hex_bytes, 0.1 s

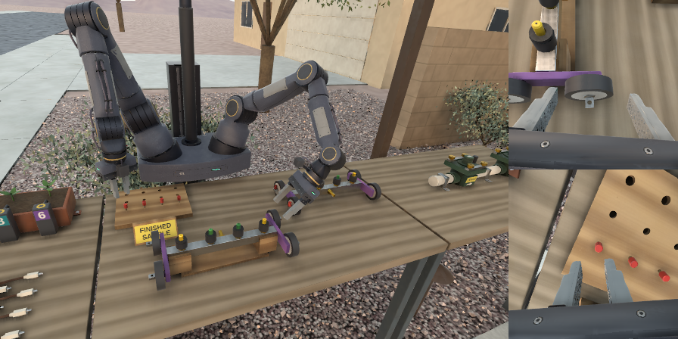R -407 544 807, 0 100 0, 63 1 78, 26. L 125 541 765, -64 75 -18, -26 1 97, 82. Base. Camera 641, 3 47 88, 100 -6 0

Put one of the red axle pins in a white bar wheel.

82B82384C8007FE766C8D8318157D27917A089E417800800800
